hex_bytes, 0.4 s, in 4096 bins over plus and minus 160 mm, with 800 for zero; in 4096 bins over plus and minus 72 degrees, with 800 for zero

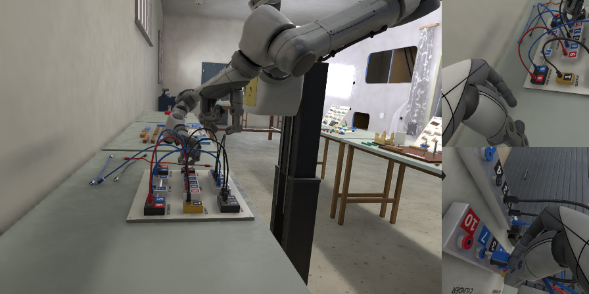R -124 299 1115, -18 61 -77, 98 2 -21, 0, tips 19 45 123, 19 58 124, 7 49 67, -11 47 60. L 6 97 647, 0 100 0, 80 0 -60, 12, tips 16 -31 122, 18 -71 123, 6 -47 80, -11 -44 71. Base. Camera 400, 1 20 98, 100 -5 0

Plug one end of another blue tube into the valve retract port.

8307FD824800800800FFF800800800800800800800800800800800800800800800800800800E1B800800800800800800800800800800800800800800800
